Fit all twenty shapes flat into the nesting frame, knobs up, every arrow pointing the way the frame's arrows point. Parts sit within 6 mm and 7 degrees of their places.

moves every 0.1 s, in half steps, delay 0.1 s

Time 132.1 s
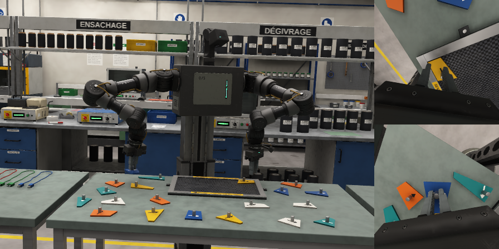C508 R432631750487598515573500568012e388536732 L587633756501600508440507420028e641539745

R591500415499424502500e643490370 L551500500508446491500
R599498414499424502500e652482388 L552498498508446491500
R605498420500426500500e650478411 L552500498508446491500
R611498425500428500500e642480430 L551498500508446491500
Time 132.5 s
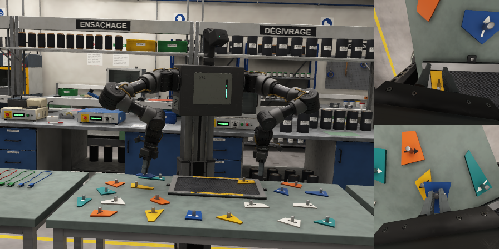C508 R450632733480598506529500596012e416536707 L597633756502599514474514404028e649537750

R613500432500428500500e636486449 L550498501508448488500
R619500437498430499500e636478460 L550498501508448488500
R621500441498432499500e629480472 L548500500508448488500
R626498448498432499500e622482482 L549500498506446487500
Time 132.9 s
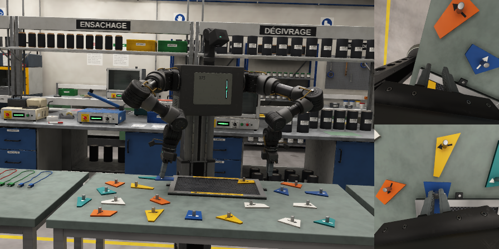C508 R473632719479598496479500598012e444532695 L607633756503598520512520403028e655535756

R629498456500434500500 L551500500508448485500
R631498463500434500500 L551498500506448484500
R631500469500434500500 L550498501506448484500
R632500477498434499500 L548498500506448484500e514492515
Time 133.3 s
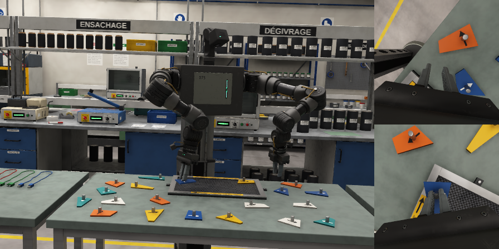C508 R499631709483598487437499578012e468529692 L617633756504596526549521415028e660533760

R635498483500434497500 L551500500507448483500e511490509
R634498490498436499500 L549500498506450481500
R634498496500436500500 L551498500507450480500e506490505
R635498504500436500500 L549498498507450480500e501480498
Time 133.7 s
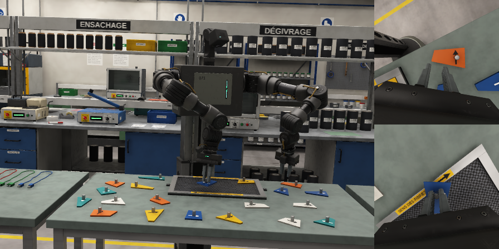C508 R526631705491598481409500542012e488529695 L628633756505595532578517439028e663532763

R631500512501436498500 L549500498506450478500
R620500518500442497500 L544498499504454480500
R602500520498450499500 L538500502505462483500
R575510518498462499500 L527504500503474487500
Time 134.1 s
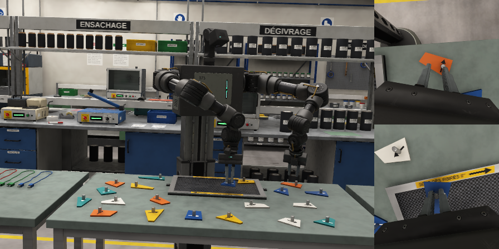C508 R552631706500598480400500499012e506529702 L637633755506592538595506470028e663530764

R548520513500476500500 L517512502502482491500
R520528504501488498500 L507516501
R504530501e500534506 L501516498
R498524499e487536499 L498512499
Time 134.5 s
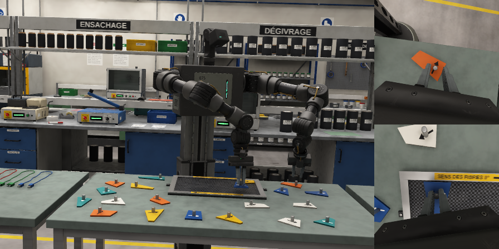C508 R564635709504598480402500480012e514531707 L642635755506591540599500485028e663531764

R498514499e490526499 L498508499
Re497512500
R500502503
hold
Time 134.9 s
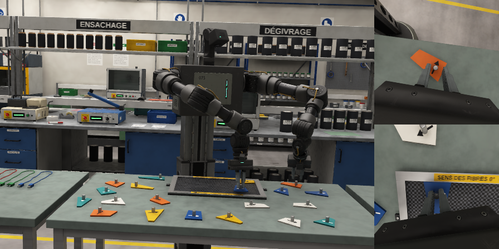C508 R563638709504598480402500480012e512537707 L642637755506591540599500484028e663533764

hold
hold
R500504506 L499512502
R501510508 L499524504
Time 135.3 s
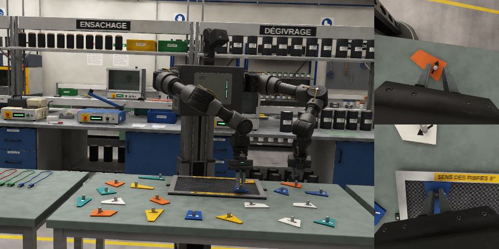C508 R564638709504598480402500480012e512537707 L642637755506591540599500484028e663533764

R502516507497502500500 L499528504
R502516501 L500524503
R500512497500500500500 L499522502
R498508493500500500516 L499518502500500500471
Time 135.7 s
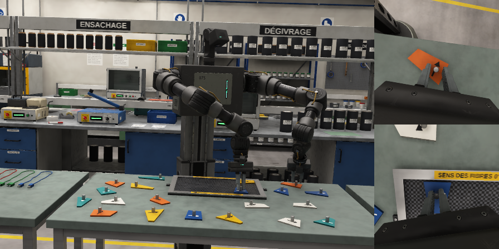C508 R564641710504598479402500481012e514539708 L642642756506591540599500484028e662536763

R497506495500500500500
R498502499 L498504499
hold
L500500500
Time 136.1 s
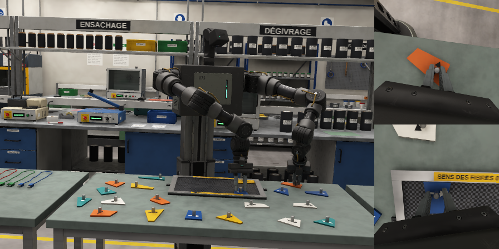C508 R564642709504598479402500480028e513540708 L641644756506591540599500484013e661538763

R500500500
R500494500 L500496500
R500468500 L500468500
R497442500 L498440499500502500500
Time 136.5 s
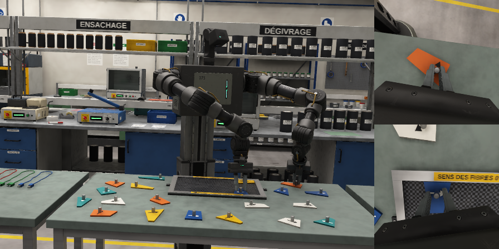C508 R564642709504598479402500480028e513540708 L641643756506591540599500484012e661538763

R489446498500498500500 L495432493500510500500e507450495
R476470494500494500500 L489446488500522500500e495456485
R457490486501488498500 L481468473500538500500e469458457
R438498480501484498500 L475488459500554500500e449470439
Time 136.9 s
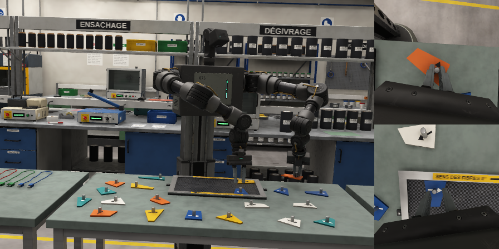C508 R561633709505598479403500478028e510533705 L640632754510592539597500474012e662530763

R423502475503482497500 L466498448501566498500
R416502474503480497500 L457498443501574498500
R413500474501478498500 L452498442500576500500
R412500476501476498500 L447500440499578502500
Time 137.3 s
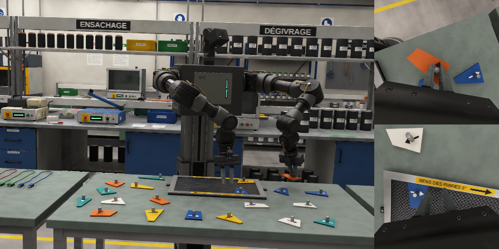C508 R545633704509598481406502465028e495531698 L633631744527591531575500433012e651526750

R415500476500478497500 L442500441499576502500e426492448
R415500473500478497500 L437500439500578500500
R416498474500478497500e401486488 L430498441500576500500
R413498474500478497500 L423498443500576500500
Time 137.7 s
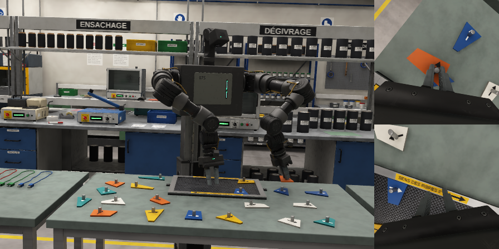C508 R528633699514598483413503450028e475529693 L621631732538591512530501404012e635525739

R415500476500478497500e382502500 L416498447499576502500
R413500474500478497500e379512510 L412500452499578502500
R415500476498480496500e385504516 L407500458498576499500e430504476
R415500476498480496500e391498521 L398500461498576499500
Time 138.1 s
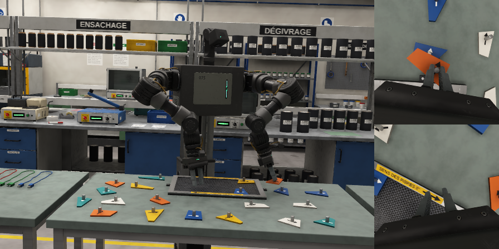C508 R511633694518597485422505438028e452528693 L604631721539592491476500403012e620524733

R416500474498478496500e391504530 L393500467500576500500
R415500473498478496500e393508537 L391498473500576500500
R415498473497478497500 L386498485499576502500
R415498476497478497500 L379500492499576502500e448510492
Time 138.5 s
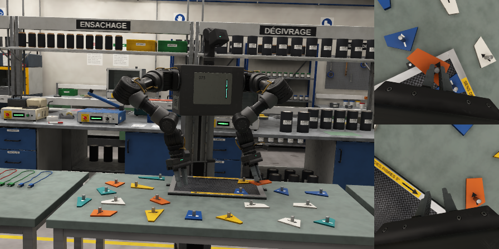C508 R494633688523596487432506427028e430529698 L582631715529591472430501429012e606524729

R416498474497478497500 L377500501502576501500e463524497
R419500474497478495500e423500545 L376500511500576500500e467532498
R416500474497478495500e425508549 L375500521500576500500e470538500
R413500474495478496500 L373500529499578502500e473540503
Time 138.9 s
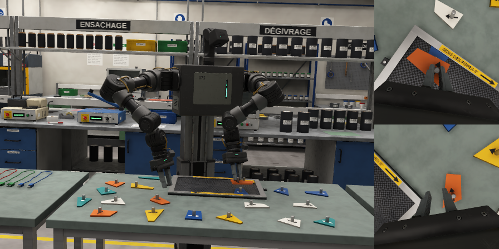C508 R477633683528595489444506417028e414527707 L557631716511591461403500475012e596528728

R415498476495480496500 L376498538502576501500e481546507
R415498476495480496500 L378500547502578501500e476538506
R416498474495478496500 L383500557500578500500e476542506
R416500474495478496500 L388500567499578502500e471538509
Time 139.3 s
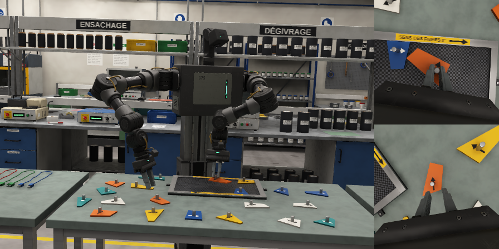C508 R459632678532594490457505410028e402527716 L532631724489592462404500528012e591537729

R415500473495480496500 L393500576499578502500e472540510
R415500473495480496500e475508526 L395498583502578501500e470542513
R416500474495478496500 L402500593502578501500e473558519
R415500476494480495500 L411498598500576500500e467554519
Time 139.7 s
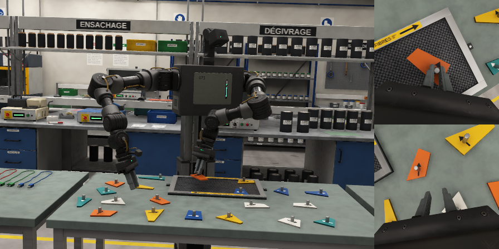C508 R442632673536593492471503404028e396526721 L511631740471592473432500573012e584545731

R425498476494482495500 L428500594499570502500e470552522
R435498480495484496500 L443500586500560500500e471540517
R454506486497488497500 L460510563502544501500e480536517
R471512490497492500500 L476520540502528501500e491538519
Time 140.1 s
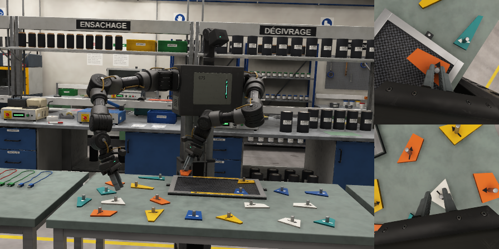C508 R427632669540591494484501401028e394527723 L497631758461592488471500596012e578555735

R487516497 L490528520500514500500e507548522
R497516497 L498530509
R500514500 L502524501
R502508501 L501514498
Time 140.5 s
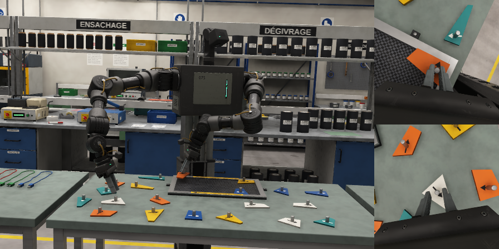C508 R424636668540591494486500401028e396529722 L494637762461592492480500598012e577563739

L501506498
R500500500
hold
hold
hold
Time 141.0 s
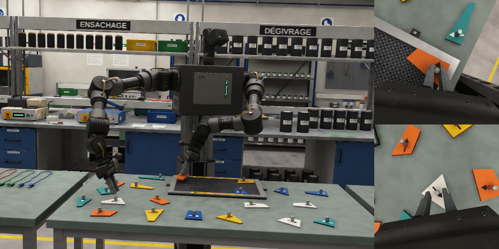C508 R424636668540591494486500401028e396530721 L494638761461592492480500598012e578564740

hold
R502512501 L503504500500500503500
R503526500 L505508497
R504530501 L505514497
R506526500 L501514498
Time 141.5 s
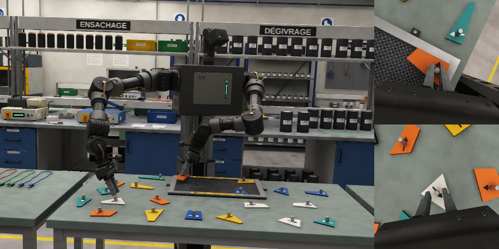C508 R424639668540591494486500401028e397531721 L495639761460591492480500598012e579565740

R502522501 L497514503
R499520502501500498472 L496510507500500500516
L496504507
R500504500500500500500
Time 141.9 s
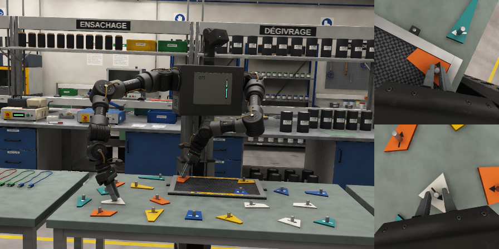C508 R425644668540591494486500401024e399535720 L495642761459591492480500598012e580567741

hold
R503494500 L501496498
R500468500 L500468500
R502440501 L503442500
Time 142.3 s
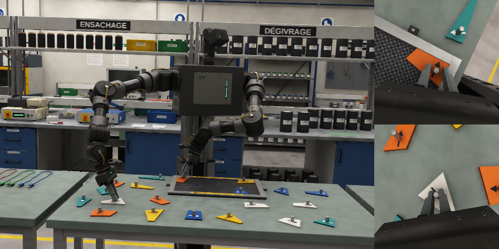C508 R425644668540591495486500401013e399535719 L494641762459591492480500598028e579567741

R516432509 L518448497
R537444519500502500500 L541474493501498496500
R567466533500506500500 L571492486502496494500
R593486542500508500500 L599498478504494493500
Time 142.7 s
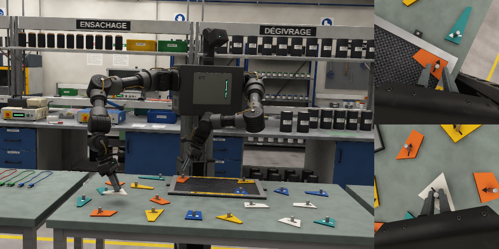C508 R428633670540591494485500401013e394528723 L498633761460591492480500598028e581561738

R611498552500508500500 L623502472504494493500
R621500559501510498500 L633502470505494491500
R626498563501510498500e517506480 L637502472505494491500
R627498564500510500500 L637502472505492491500
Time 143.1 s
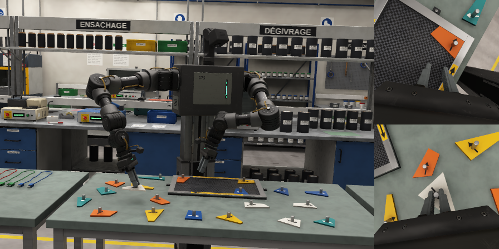C508 R449631679539592492479500402013e393528724 L521633756465594493476498597028e601557736

R629498563500510500500 L640502469504492490500
R627498561501510498500 L640502469504492490500
R624500562501510498500 L637502471505494491500
R624498562498510499500 L636502470505494491500
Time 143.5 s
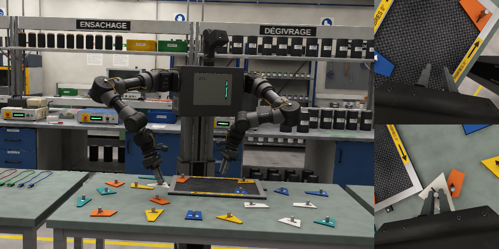C508 R475631692539592489472500404013e400530717 L549633749472596494470497595028e627552741

R626500563498510499500e597528439 L636500470504492490500e601456555
R627500564500510500500 L638502470504492490500
R626500563500510500500 L638502470504492490500
R624498562500510500500 L638504470504492490500
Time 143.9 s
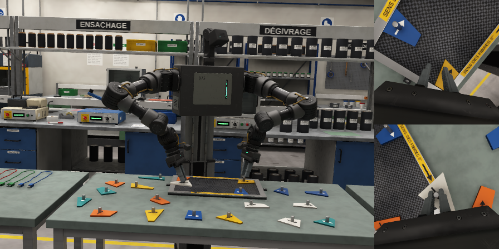C508 R500631704538591486465500406013e419536705 L576633743478597496465497594028e649544752

R624498562500510500500 L637500469504492490500
R627498561500510500500e681514464 L638500470504492490500
R627500561500510500500 L637500472504492490500
R627498561500510500500 L637502471504492490500
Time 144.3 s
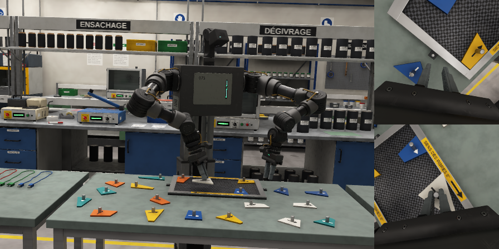C508 R526631716537591483459500409013e451542695 L604633736485599497460497592028e662537765

R627500564500510500500 L638502470502492489500e528472532
R626498563500510500500 L638502470502494489500
R623498563500512500500 L636500470502494489500
R623498563500512500500 L636500470502492491500
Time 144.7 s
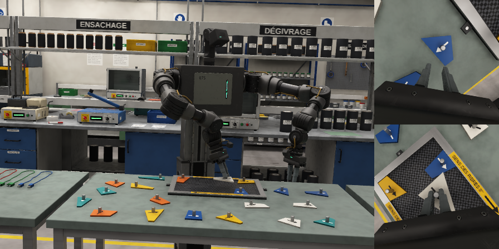C508 R551631728536591481453500412013e487544698 L632634730492600499455498589028e669532772

R613498557500510500500e629504566 L623500472502492491500
R597500548500508500500e600502559 L605502478502494491500
R569508534e565506544 L574506483501496493500
R541520523 L546510487500498494500
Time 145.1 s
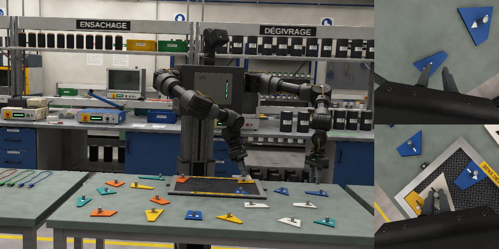C508 R575631740534592478446500416013e514545710 L657634725497600500451498587028e670530774

R518528510500502497500 L521514494
R506528502 L505516497
R498522499 L499514502
R497514500 L500508500
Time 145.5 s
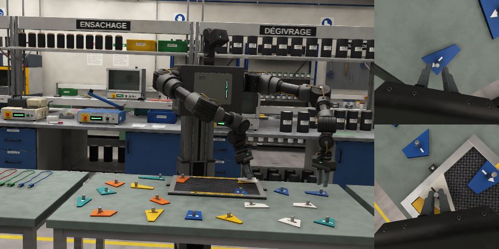C508 R581636742534591478445500416013e518549715 L663637723500600500450500587028e669532773

hold
hold
L497500500
R500500500
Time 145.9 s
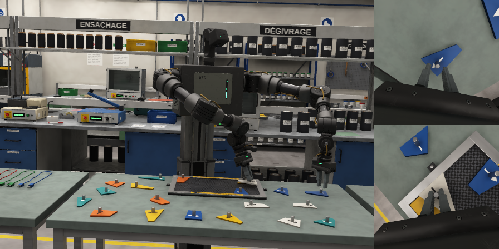C508 R580638742535591478445500416013e518550715 L663638723500600500450500587028e669533772

hold
R498502499 L500504500
R497508497500500503500 L499512502
R495514496 L497520500
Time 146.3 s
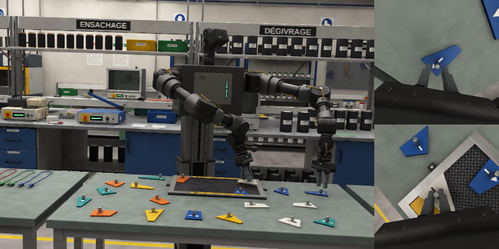C508 R580638742535591478445500416013e518551715 L663638723500600500450500587028e669533772

R497516500500500500500e492520503 L497522500
R499514502e487524502 L497520500
R502510504e490524505 L499516502
R503504505e496518507 L500512500
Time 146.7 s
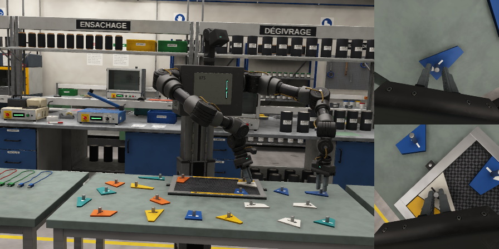C508 R580641742534591478445500416013e516554715 L663643723500600500450500587028e668536772

R503504505 L500512500
R503502503500500500515 L500510500500500500472
hold
hold
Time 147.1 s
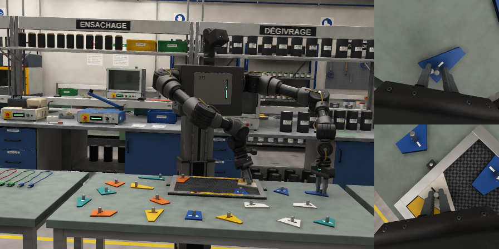C508 R580642743534591478445500416015e516556716 L663645723500600500450500587024e667537771

hold
R499500502
hold
R499482502 L499482502
R500452500 L500452500
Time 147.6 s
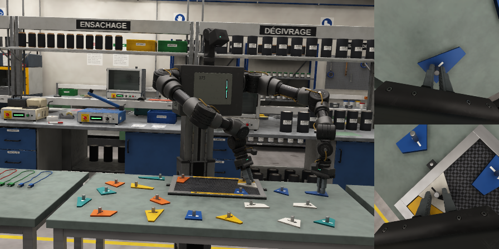C508 R581642743534591478445500416028e516556716 L663645723500600500450500587012e667537771

R492440493500502500500 L494432500500494500500
R480458483502506501500 L483436501500484500500
R459482461504512501500 L465458504500468500500
R438496440506518502500 L448480502500452500500
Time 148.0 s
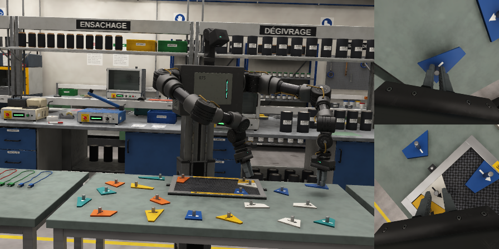C508 R579633742533592478444500417028e516551714 L662635724500600500446500584012e670531773

R420502421509524502500 L434496503500438500500
R405502411510528504500 L421500505502428501500
R401500407510530504500 L415500505502424501500
R399500406507530504500 L414500507500420500500e483516477
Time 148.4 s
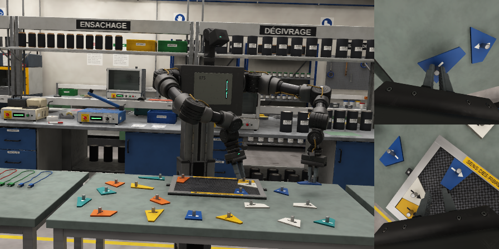C508 R564633727529593478432504427028e500549704 L649632724500600500417500556012e669532773

R401502407507530504500 L415500508500420500500
R399500406507530504500 L415498508500420500500
R399500403507530504500 L415498508500420500500
R399500406507530504500e398476485 L417500507500422500500
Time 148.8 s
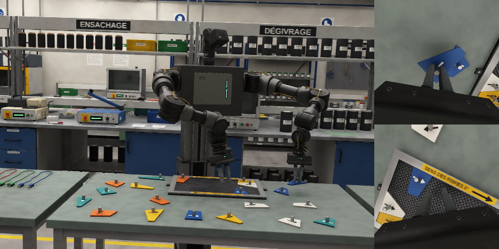C508 R544633708522595478418505443028e477547697 L632632726500600500400500504012e666536769

R399502406507532504500e403476492 L415500505502420501500e466506457
R401500407506532502500e410478496 L417500507502420501500e459500453
R402500406505530504500 L417498507500420500500e456492448
R400500404505530504500 L415498508500422500500e454500452
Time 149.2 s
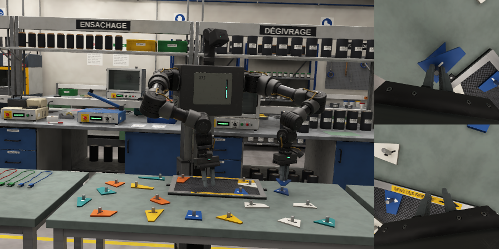C508 R523633690515597479407506463028e457542695 L615632727500600500413500451012e659538761

R402500406503530503500 L417498507500422500500e450498451
R399500406502532504500 L417500509502420501500e444502451
R401500407502532504500 L417500507502420501500e439496449
R400498404502532504500 L417500507500420500500e437496450
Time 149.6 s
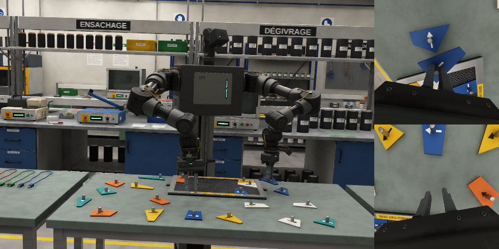C508 R503633671508598479401504484028e443539696 L598632729500600500451500413012e649538751

R399498403502532504500 L417500507500420500500e432502453
R399500406500532503500 L417498507500420500500e426496454
R407500412500530503500 L421498505502424501500e431498460
R417500424499526504500 L429498504500434500500e435492464
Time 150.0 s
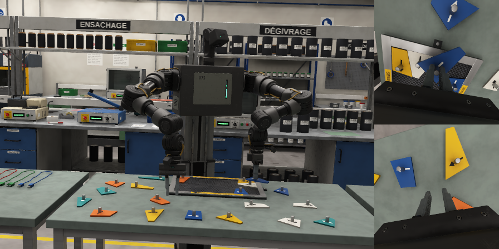C508 R482633651501598480400502506028e438537697 L581632730500600500504500400012e635538741

R437502439499520504500 L445506505500446500500e444494472
R456506456497514503500 L463514505500462500500
R476512476499508502500 L482524503502478501500
R489516491 L493530502
